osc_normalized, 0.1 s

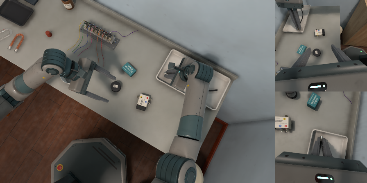R 779 1 28, 1 39 -92, 96 25 12, 11. L 536 144 109, 26 -56 -79, -91 -41 0, 92. Camera 474 -72 940, 16 14 -98, 66 -75 0

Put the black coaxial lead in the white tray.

[0.000, 0.000, 0.000, 0.000, 0.000, 0.000, 1.00, 0.003, 0.004, 0.001, 0.000, 0.000, 0.000, -0.43]
